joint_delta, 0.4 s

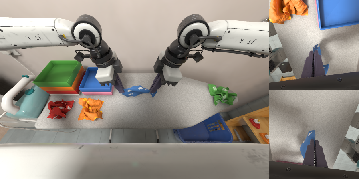R joints 98 41 -93 117 -80 78 -15, 389 -88 989, 0 21 -98, -100 0 0, 3. L joints 101 35 -97 114 -79 75 -13, 389 64 987, -1 -20 -98, 100 -1 -1, 3. Torso joints 384. Base. Head 0 55. Camera 142 0 1342, 57 0 -82, 0 -100 0

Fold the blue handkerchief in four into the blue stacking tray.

R501495513402523529409503 L503451510384525523435497 B500500500 E500500
